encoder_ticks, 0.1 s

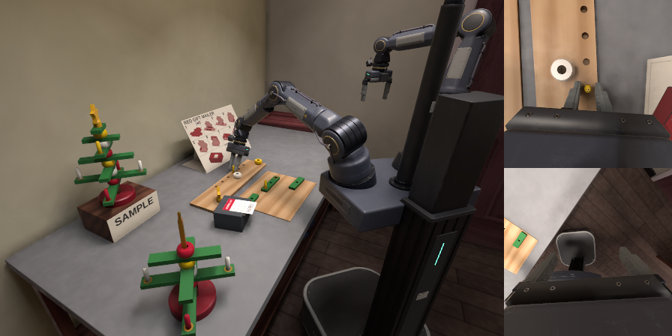R joints -10 11 9 98 -21 79 24, 407 -180 376, 0 0 -100, 0 -100 0, 110. L joints 11 70 -28 53 -19 62 -62, 538 481 43, -26 33 -91, 79 62 0, 25. Torso joints 575. Base. Camera -653 719 656, 86 -24 -45, -28 -96 -1
1937,2176,2147,3159,1808,2943,2320,110,2177,2839,1731,2653,1833,2750,1345,25,575,0,0,2048

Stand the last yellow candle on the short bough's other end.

1937,2176,2146,3159,1808,2943,2320,110,2177,2838,1731,2654,1832,2751,1345,0,575,0,0,2048
